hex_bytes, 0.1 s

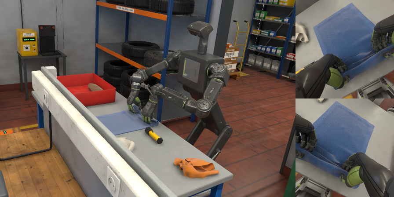R -5 792 1841, 48 87 10, -75 46 -47, 16, tips 16 33 123, 21 64 125, 4 64 124, -12 61 121, -28 63 109. L 76 791 1718, 30 87 40, 75 -47 46, 16, tips 15 -33 123, 21 -64 125, 4 -65 125, -12 -61 122, -28 -64 109. Base. Camera 1670, 3 36 93, 100 -8 0

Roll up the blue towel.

80B8007FD8087F8803D368008008008008008008008008008007F17FE800800800800800800800800800D637FC8107FF800800800800800800800800800800800800800800800
